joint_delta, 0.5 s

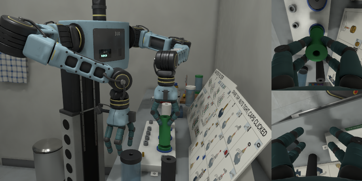R joints 102 61 -125 118 83 -66 -48, 399 -250 101, 0 0 -100, -26 97 0, 50, tips 18 -33 131, 19 33 131, -19 33 131, -19 -33 131. L joints 79 4 -89 78 -102 87 105, 452 -64 146, 1 -1 -100, 87 50 1, 15, tips 20 15 130, 19 -17 130, -19 -16 130, -19 16 130. Torso joints 786. Base. Camera 881 -769 464, -61 76 -24, 78 63 0

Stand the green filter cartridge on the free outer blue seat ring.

R499498501495503501496501t500500500i500501500m500500500r500500500 L481495485483486478492485t498472484i501544466m502544465r501456465
